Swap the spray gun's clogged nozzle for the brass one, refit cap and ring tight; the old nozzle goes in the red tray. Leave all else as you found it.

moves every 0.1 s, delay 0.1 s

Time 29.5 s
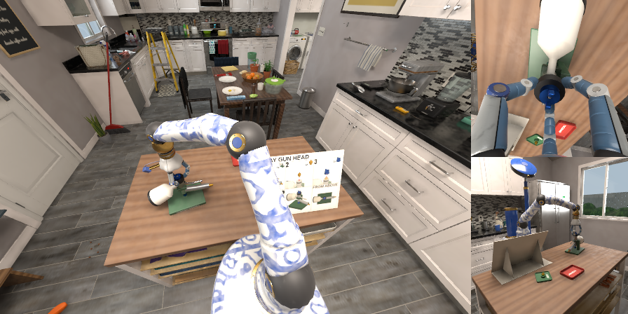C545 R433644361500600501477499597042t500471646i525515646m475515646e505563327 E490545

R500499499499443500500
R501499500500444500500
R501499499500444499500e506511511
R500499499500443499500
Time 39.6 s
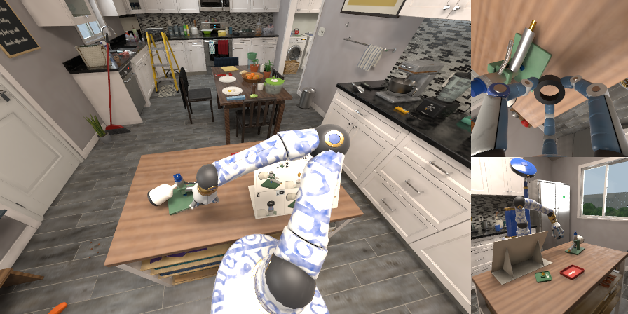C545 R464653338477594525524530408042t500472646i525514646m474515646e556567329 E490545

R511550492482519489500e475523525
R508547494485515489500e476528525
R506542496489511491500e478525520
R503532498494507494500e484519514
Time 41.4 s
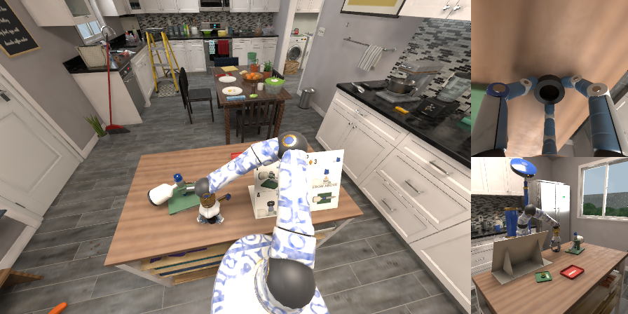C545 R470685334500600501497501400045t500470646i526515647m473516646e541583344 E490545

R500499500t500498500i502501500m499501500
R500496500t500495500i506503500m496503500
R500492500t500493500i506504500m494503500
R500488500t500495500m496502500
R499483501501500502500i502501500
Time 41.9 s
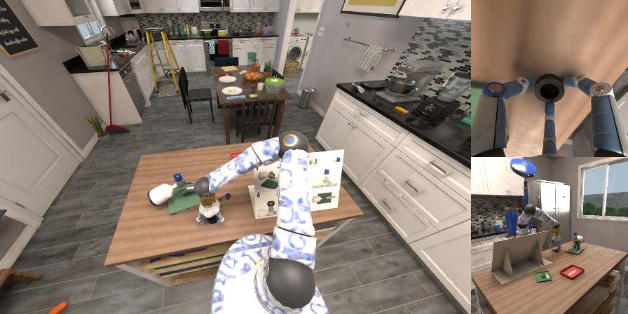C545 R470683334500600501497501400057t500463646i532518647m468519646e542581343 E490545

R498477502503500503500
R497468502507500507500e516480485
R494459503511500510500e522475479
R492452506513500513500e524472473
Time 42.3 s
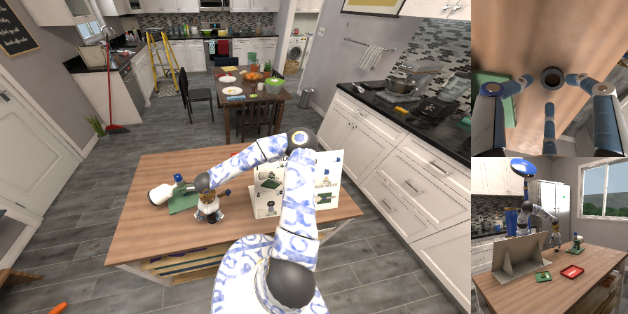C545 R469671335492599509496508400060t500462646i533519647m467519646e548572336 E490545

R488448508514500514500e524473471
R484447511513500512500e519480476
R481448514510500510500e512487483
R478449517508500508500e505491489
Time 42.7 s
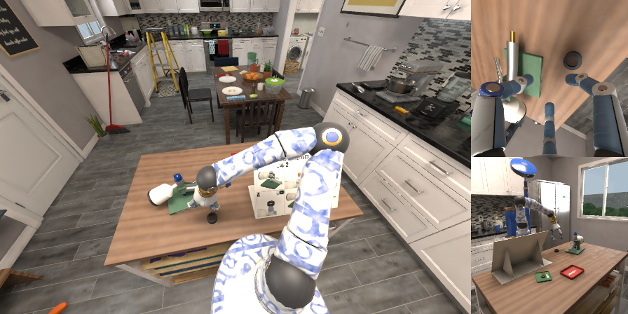C545 R462648339475593528493527404060t500462646i533519647m467519646e556563326 E490545

R476452518505500506500e496494496
R471460521500500501500
R466470526494500495500
R461483530487500488500e440511525
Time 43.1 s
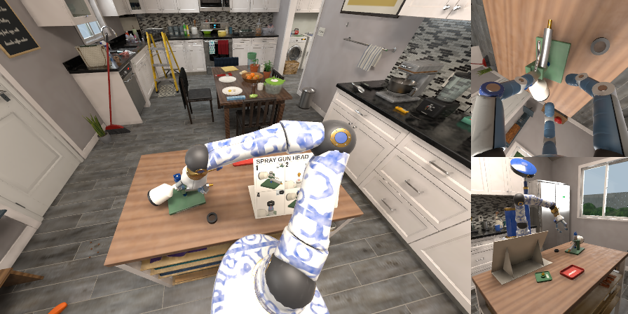C545 R451629348471591530492529405060t500462646i533519647m467519646e547562328 E490545

R459495531483500482500e423522529
R464505526483500482500e422527523
R472510519486501485500e433527513
R484509512492501491500
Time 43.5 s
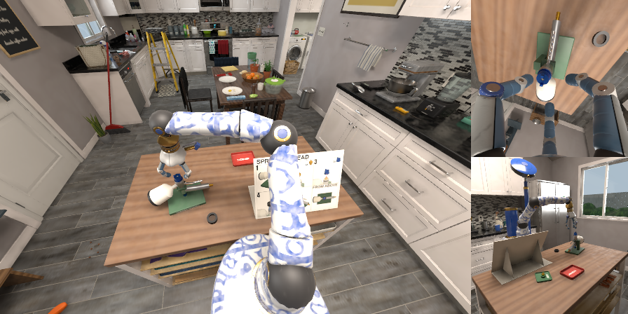C545 R436628359494600506497505400060t500462646i533519647m467519646e516573338 E490545

R492507505497500496500
R498504502500500498500
hold
hold
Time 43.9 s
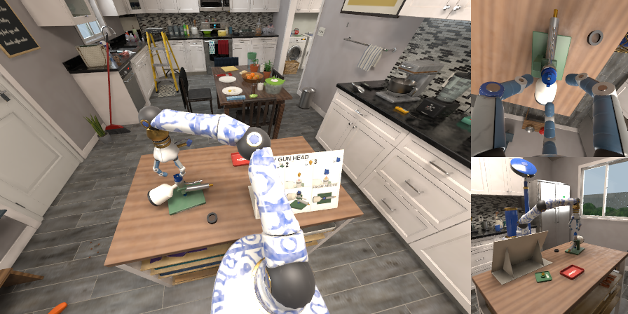C545 R433630361500600500497500400060t500462646i533519647m467519646e510576338 E490545

hold
hold
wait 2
R501504500t500504500i496498500m503498500
R501509500
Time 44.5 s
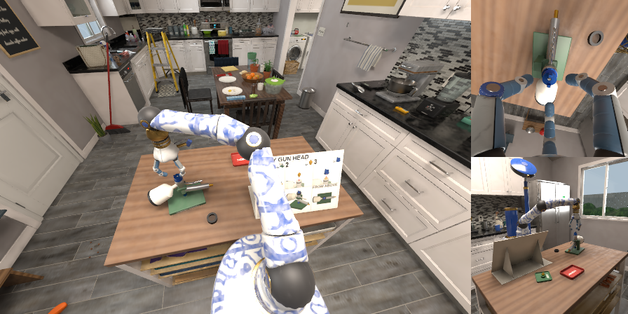C545 R433630361500600500497501400060t500462646i533519647m467519646e511576338 E490545

R500514500t500504500i496498500m503498500
R500517500t500504500i496498500m503498500
R501518500t500504500m503498500
R501516500m503498500
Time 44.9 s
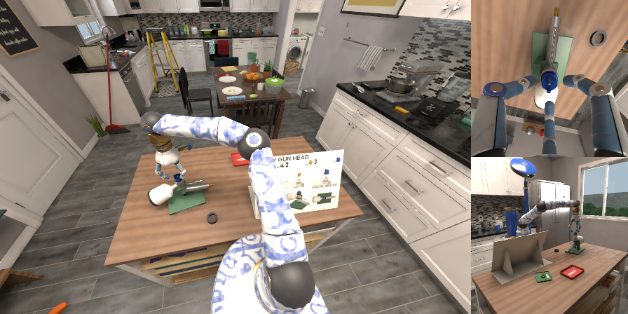C545 R433637361500600500496500400049t500468646i528516647m471517646e511578340 E490545

R500510500500500501500t500502500i496498499m503498500
R500505500t500508498i488493496m510494497
Rt500501500i498499500m501500500
Rt500498501i503502501
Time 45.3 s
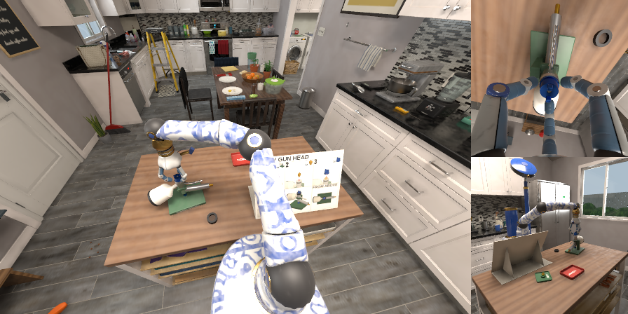C545 R433641361500600500497500400039t500472646i523513645m476514645e512579340 E490545

Rm496502502
Rm498501501
hold
hold
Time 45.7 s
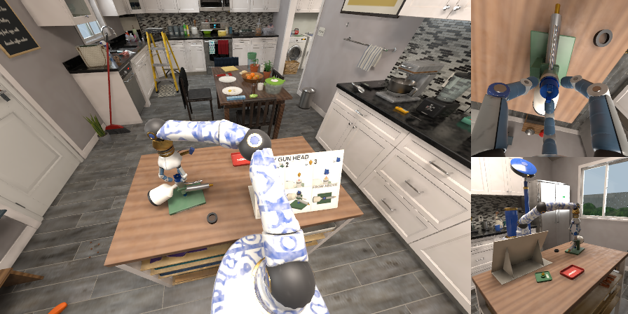C545 R433641361500600500497500400043t500470647i526515646m474515646e512579340 E490545

hold
Rt500505500i496498500m504498500
hold
Rt500505500m504498500
Rt500505500i496498500m504498500
Rt500505500i497498500m504498500
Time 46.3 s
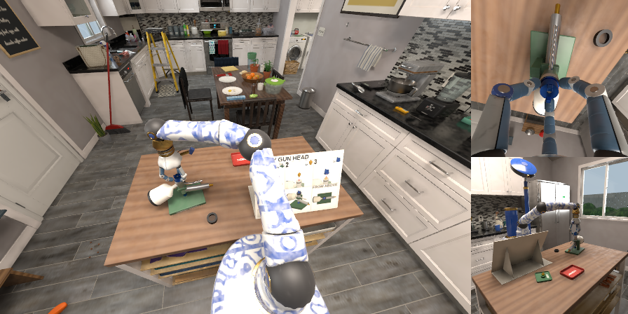C545 R433641361500600500497500400034t500476647i522513646m478513646e512579340 E490545

Rt500505500i497498500m504498500
Rt500505500i496498500m504497500
Rt500500499i496498500m499500500
Rt500504498i496498498m504497498
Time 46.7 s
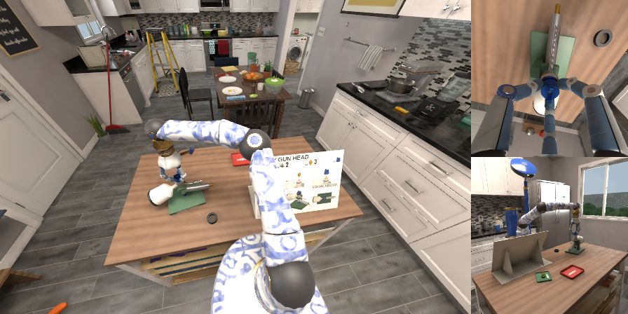C545 R433641362500600500497500400027t500480647i519511647m481511647e512579340 E490545

Rt500509496i491494495m511493495
Rt500511496i490493495m513493494
hold
Rt500509496
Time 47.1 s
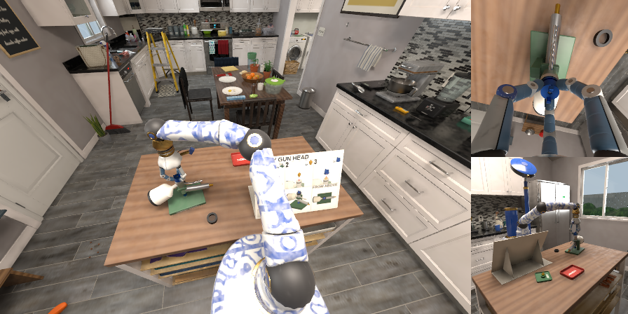C545 R433641361500600500497500400025t500481646i518511646m482511646e512579340 E490545

R500498500i490494495
R500493500
R500488500
R501484500
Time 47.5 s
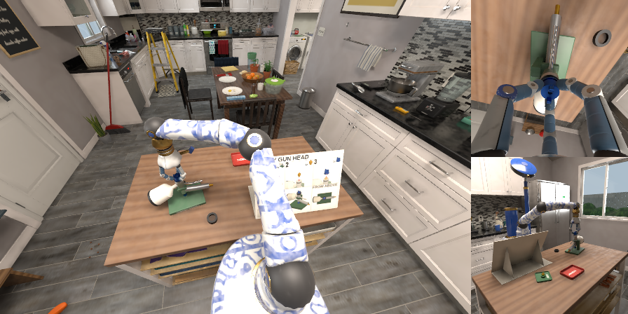C545 R433638362500600500496500400025t500481646i518511646m482511646e512578340 E490545

R501481500e498497498
R500482499
R500488499t500509496i489493495m512492494
R500493500i490493495m511493494
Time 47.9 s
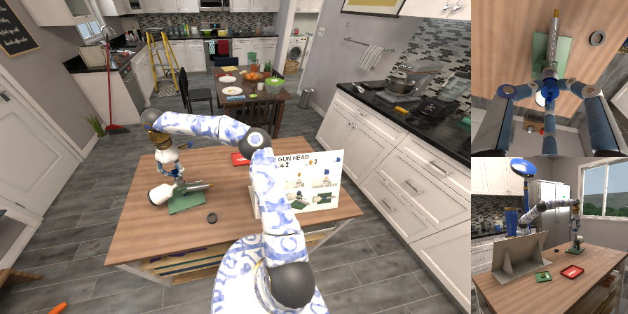C545 R433631361499600500497500400025t500481646i518511646m482511646e511576339 E490545

R500497500
hold
hold
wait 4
R502498494502500503500
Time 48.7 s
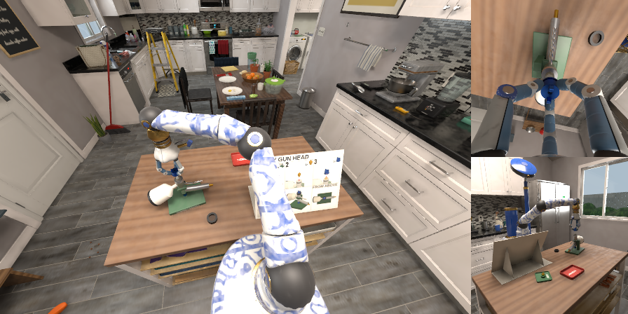C545 R433630361500600500497500400025t500481646i518511646m482511646e511576338 E490545

R504497486506500507500
R509495474511500514500m512493495
R512496463514500520500t500511496i488492494m513492494e559470483
R515503455515500521500t500512495i486491493m515491493e557472478
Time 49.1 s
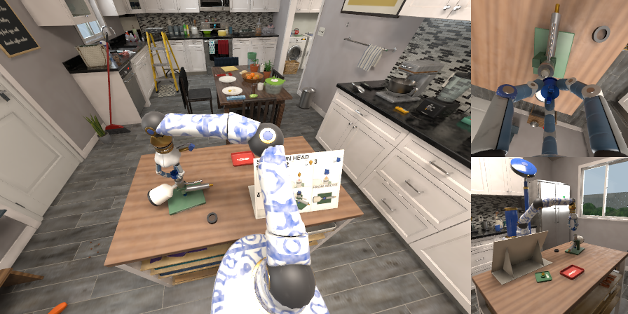C545 R434630356489599510496510401025t500481646i518511646m482511646e522569336 E490545

R515513453513499519500t500513494i485491492m516490492
R513528457507499514500
R511539461502499508500
R508547467497499501500e490501502
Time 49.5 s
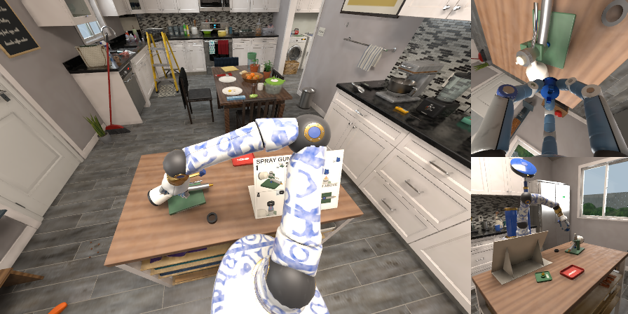C545 R440638335463588529491528404024t500481646i518511646m482511646e540557325 E490545

R507551473492499493500
R505553480487499485500
R503553485485500479500e456534530
R501551489485500478500e455541530
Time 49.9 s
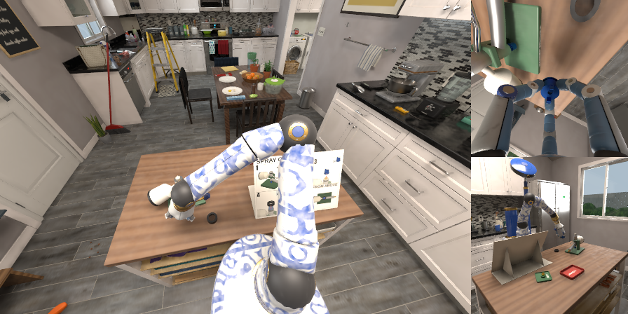C545 R442658325471594519494518402024t500481646i518511646m482511646e531562330 E490545

R501547492487500480500e459540523
R501537495492499487500e471531514
R500527498497500494500e482521508
R500518500499500498500
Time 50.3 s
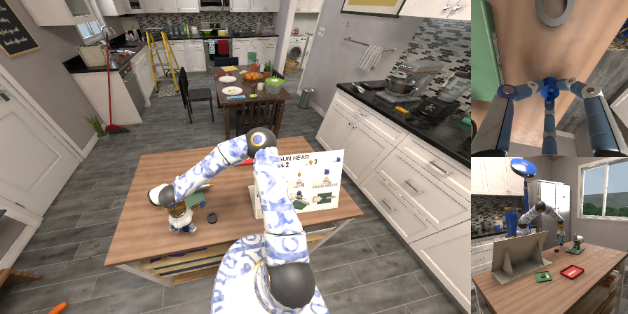C545 R444678321498600501497501400024t500481646i518511646m482511646e515578341 E490545

R500512500
R500506500t500510495i488492493m513492493
R501502500t500508496i490493495m511494494
Rt500509496i489492494m512493494
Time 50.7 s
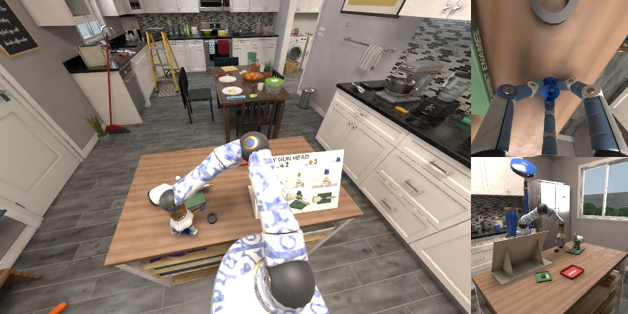C545 R444684321500600500497500400024t500481646i518511646m482511646e512582342 E490545

Rt500511495i487492493m514492493
R500501500t500512494i486491492m516491492
Rt500512495
Rt500509497i489493495m512493495
Rt500503499i496498499m504498499
R500500500t500499500i501500500m499500500
Rt500499500i501501500m499501500
R500500500t500498500i501501500m498501500
R500498500t500498500i502501500m498501500
R500495500t500493500i505503500m495503500
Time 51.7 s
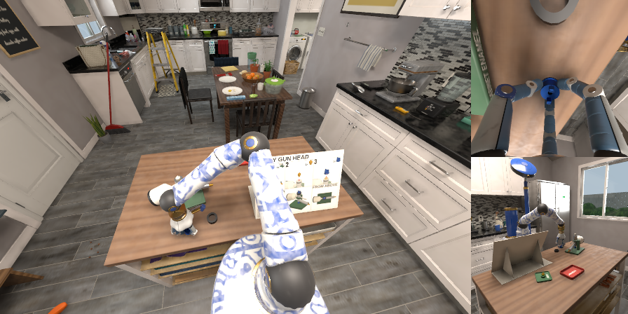C545 R444684321500600500497500400029t500478646i520512646m480512646e512582342 E490545

R501491501t500493500i506503500m495503500
R501488501t500494500
R500483500501500502500
R500478501503500504500m499500500
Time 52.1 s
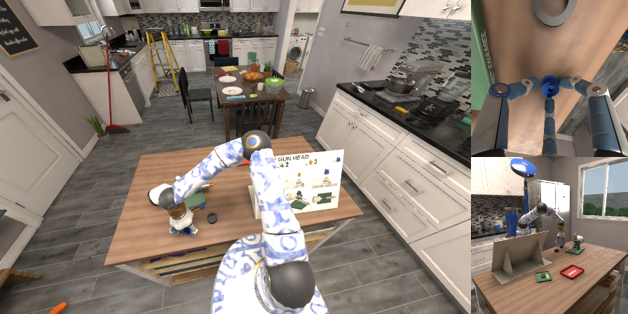C545 R444680321500600500497500400041t500472646i525515646m476515646e513580341 E490545

R500470503506500509500
R499463506509500515500e531469484
R499456508513500520500e540465477
R499452511514500521500e543464471
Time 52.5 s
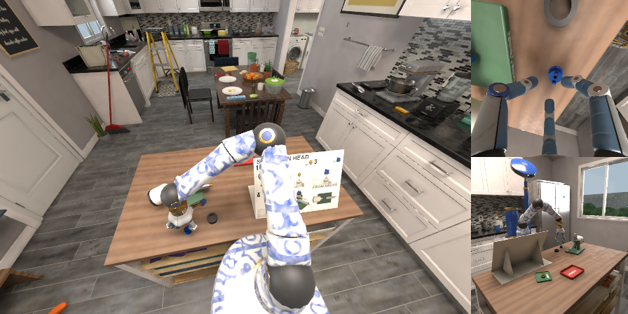C545 R443668323486599509496509400043t500470646i526515646m475515646e522569336 E490545

R498451515512500518500e539472472
R495451520509500512500e532483480
R493453526505501505500e522494491
R491456530501501499500e510502501
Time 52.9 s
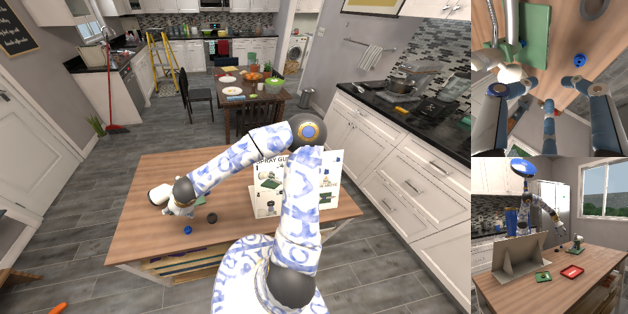C545 R441644331462588527492526404043t500470646i526515646m475515646e540557324 E490545

R489464536497501493500e494510511
R488473541493501488500e478516519
R486486544488500483500e460523525
R486498544485500480500e445529526
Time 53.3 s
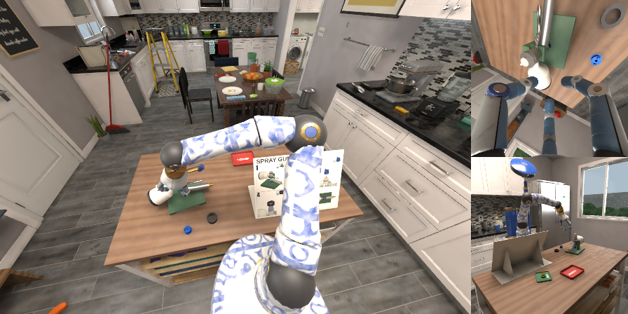C545 R437629347473594521494520402043t500470646i526515646m475515646e532563332 E490545

R487507538486500481500
R491510528489500484500
R495509516494500490500
R498508507497500495500
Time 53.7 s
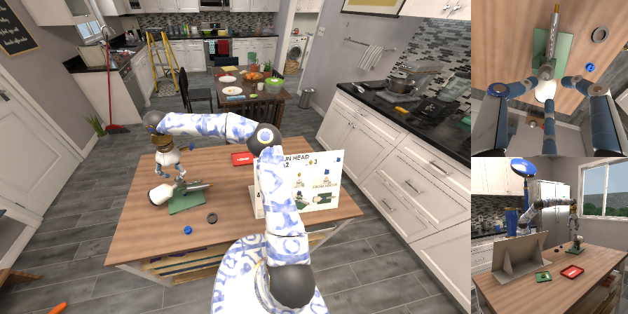C545 R433632360497600501497501400043t500470646i526515646m475515646e512574338 E490545

hold
hold
R500500500
hold
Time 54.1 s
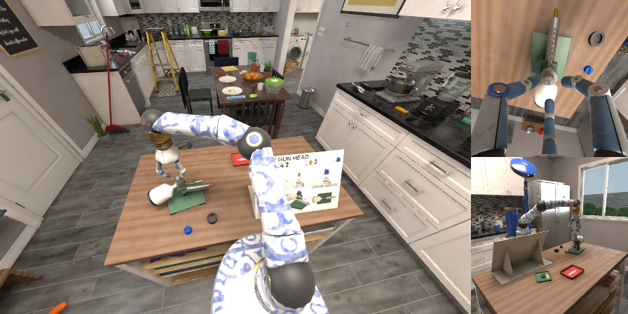C545 R433633361500600499497499400043t500470646i526515646m475515646e511575338 E490545

hold
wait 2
R500503500t500504500i497498500m504498500
R500507500
R500511500t500504500i497498500
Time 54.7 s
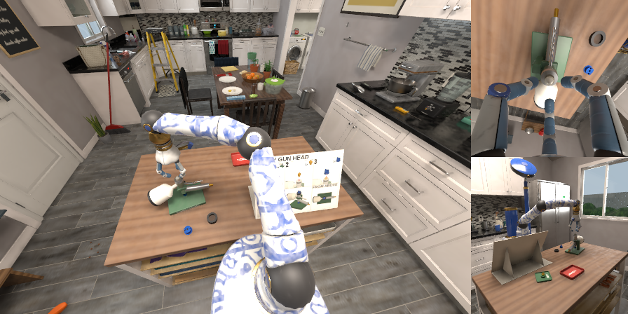C545 R433635362500600500497500400038t500473646i524514646m477513646e511576339 E490545

R500514500t500503500i497498500m503499500
R500515500i498499500
R500513500t500506498i493496497m507496497
R500509500t500501500i499500500m500499500
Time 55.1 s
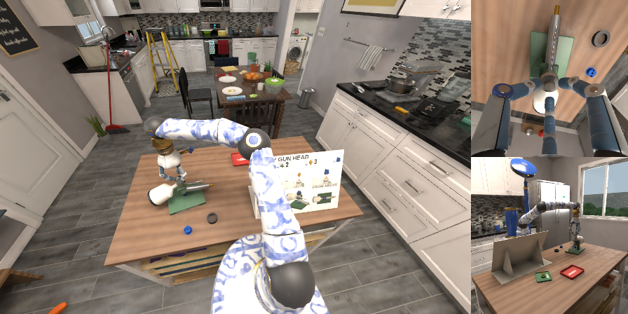C545 R433641362500600500497500400030t500477646i520512646m481512646e511578340 E490545

R500505500t500504498i495497498m505497498
Rt500498501i502501502m497501502
hold
hold
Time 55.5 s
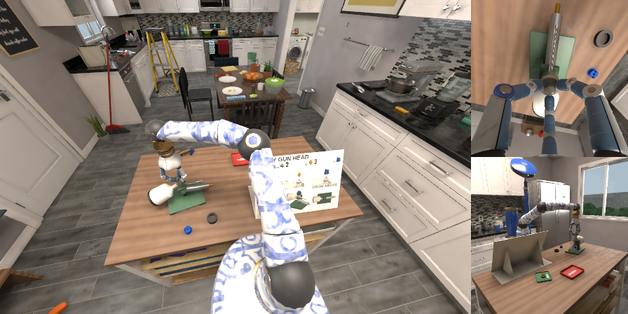C545 R433642362500600500497500400028t500478646i519511646m481511646e511578340 E490545

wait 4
Rt500504500i496498500m505498500
hold
Rt500504500i496497500m505497500
Rt500504500i495497500m501499500
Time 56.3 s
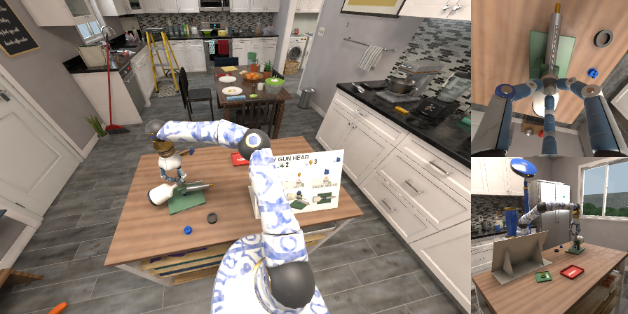C545 R433642362500600500497500400024t500480646i518510647m483510647e511578340 E490545

Rt500504500i500500499
Rt500504500i500500499
Rt500501499i496498498m504498498
Rt500504498i490494497m509495496
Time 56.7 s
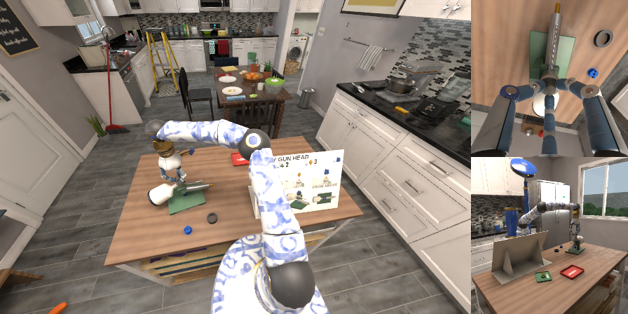C545 R433642362500600500497500400022t500484647i518510647m483510647e511578340 E490545

Rt500509495i484491493m515491492
Rt500512494i480489489m519489489
Ri481489489
R500498500
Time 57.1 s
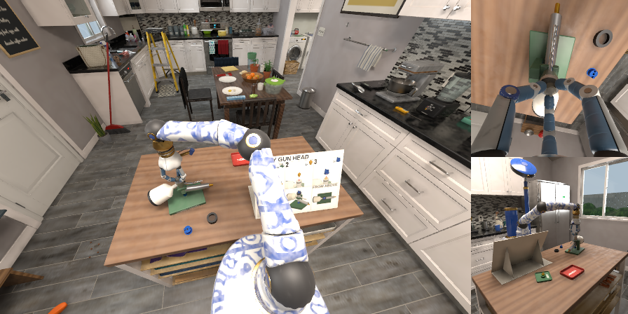C545 R433642362500600499497499400020t500486645i517509647m483509647e511578340 E490545

R500495500
R500490500
R501486500i484491491m516491491
R501487500m515492492
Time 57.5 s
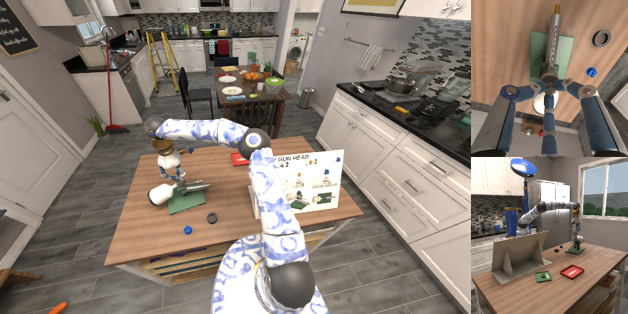C545 R433639362500600500497500400015t500486645i514507646m486507646e511577339 E490545

R500489500
R500491500e499500500
R500494500
hold
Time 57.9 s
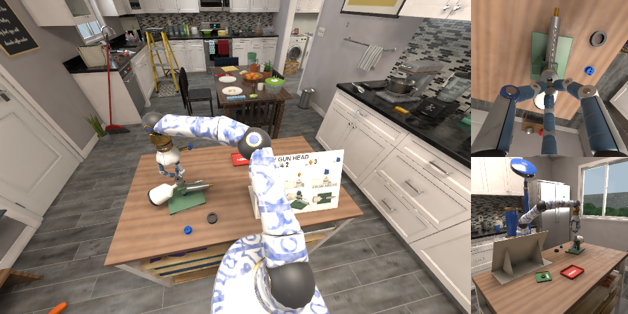C545 R433635362500600500497500400015t500486645i514507646m486507646e511576339 E490545

hold
hold
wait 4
R504499503502505501500
R508498507505511503500
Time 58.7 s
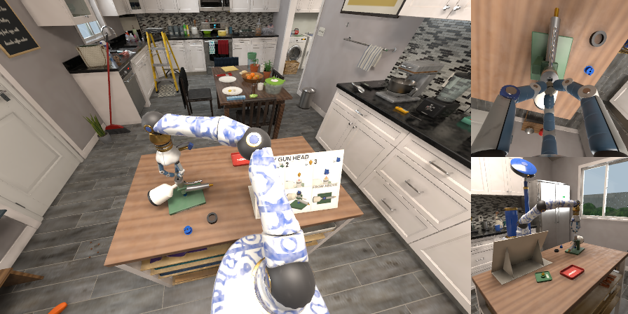C545 R434635362500600501494501400015t500486645i514507646m486507646e512575338 E490545

R515497512508519506500
R522497518510527510500
R527497523512534514500e543477487
R530496526512538518500e544475482
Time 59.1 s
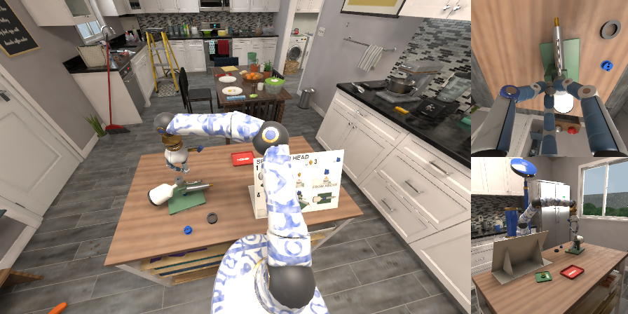C545 R440634369491599515463511408015t500486645i514507646m486507646e521569336 E490545

R532496527511539521500e542474476
R532497527510538523500e536475472
R532499528506538524500
R532500528502537525500
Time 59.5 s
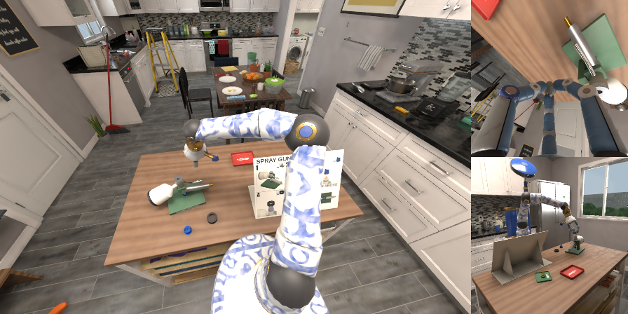C545 R455633383476588542412499452015t500486645i514507646m486507646e541556323 E490545

R532504529497537523500
R531508530492538521500
R531511531489539518500e506505506
R531513531487539516500t500511495i485492492m514492493
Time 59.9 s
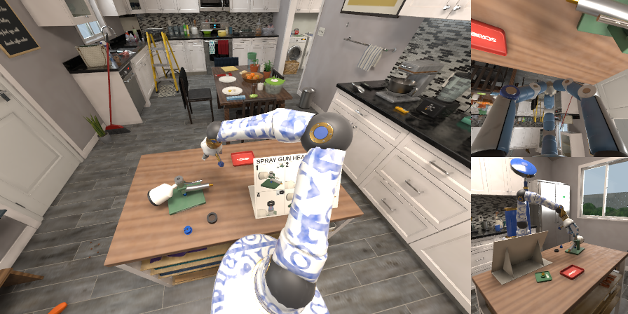C545 R469636396476584549406468509015t500486645i514507646m486507646e546555320 E490545

R532514532486540516500
R532515531487541516500
R532514531488541515500
R531514531489541514500e498515515
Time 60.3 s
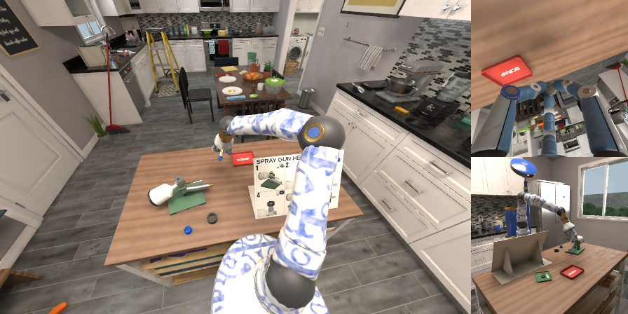C545 R482642408482588544434456560015t500486645i514507646m486507646e547559325 E490545

R531515531490542513500e497517516
R531515531491542512500e495517516
R530517529493542513500e494516515
R527522527494543513500e493517515
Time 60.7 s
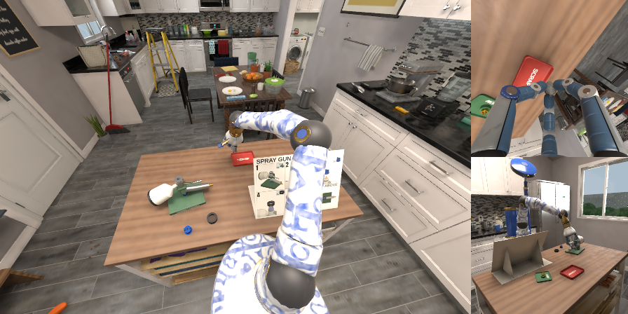C545 R496648421490592539493460592015t500486645i514507646m486507646e546566332 E490545

R524528523495543514500e493518515
R520533520497542514500e493518514
R517533516498538513500e494517512
R513530512499533511500e495515510
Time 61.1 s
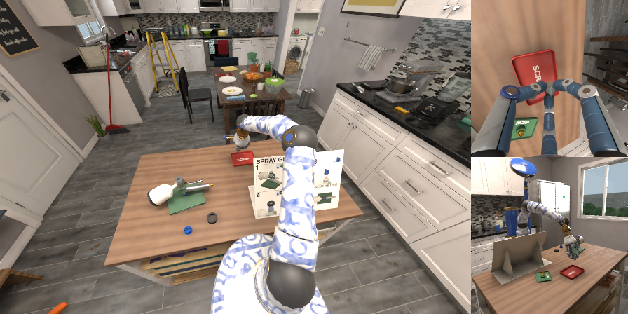C545 R507663432495593536562475574015t500486645i514507646m485507646e542576340 E490545

R509522508500524508500
R505513505501514505500
R502506502501507503500
R501501501500502501500
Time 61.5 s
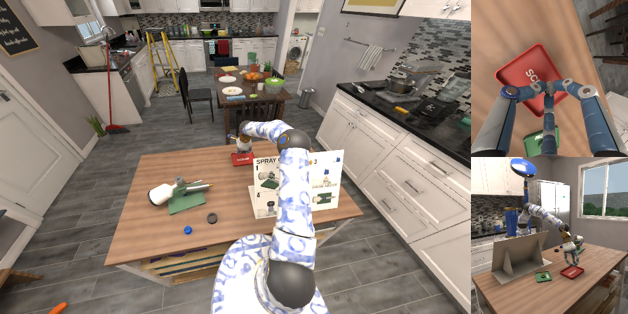C545 R510670435496593538581481556015t500486645i514507646m485507646e541580342 E490545

R500499500
hold
hold
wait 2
R501504500
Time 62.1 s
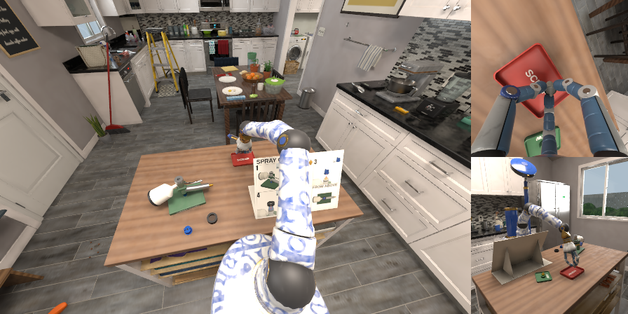C545 R510670435496593537581481556015t500486645i514507646m485507646e541580342 E490545

R501510500t500511493i486491492m514491492
R501516500
R502520500
R502519500
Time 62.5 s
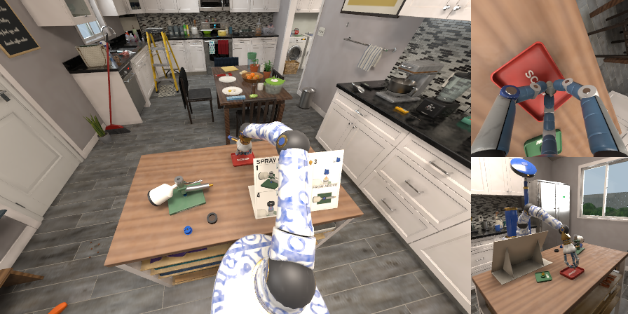C545 R510675435496593537581481556015t500486644i515507646m486507646e541583344 E490545

R501515500
R500510500
R500505500
hold
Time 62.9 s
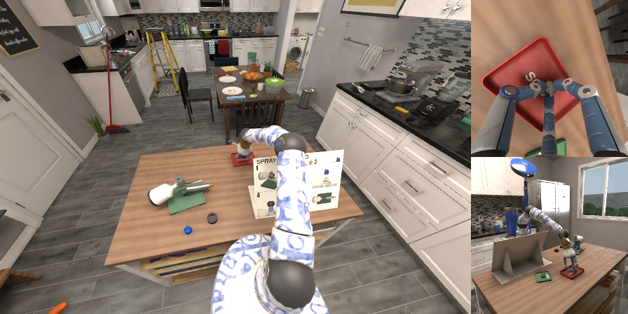C545 R511681435496593537581481556015t500487644i515507646m486507646e541585345 E490545

hold
Rt500508496i489493494m510493494
R500500500t500503499i496498499m504498499
R500499500t500499500i501500500m499500500
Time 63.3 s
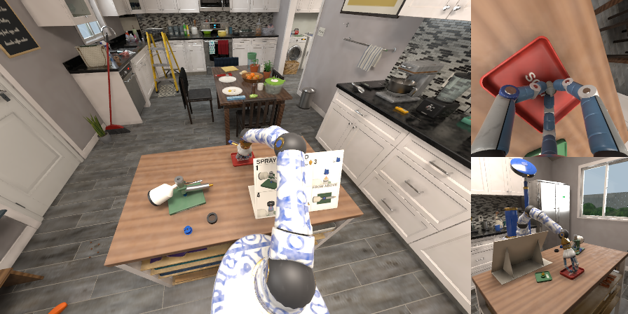C545 R511681435496593538581481556015t500486644i515507646m485508646e541585345 E490545

Rt500499500i501501500m499501500
R500497500t500498500i501501500m498501500
R500494499t500498500i501501500
R500487498t500494500i505503500m495503500
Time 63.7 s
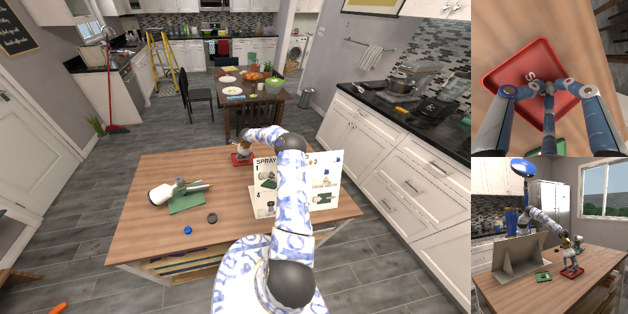C545 R511680435496593537581481556019t500484645i517508647m484509647e541585345 E490545

R500481497t500494501i505503500
R501472497t500494502i504503500m496503500
R501466497
R500466497t500497501e504485490
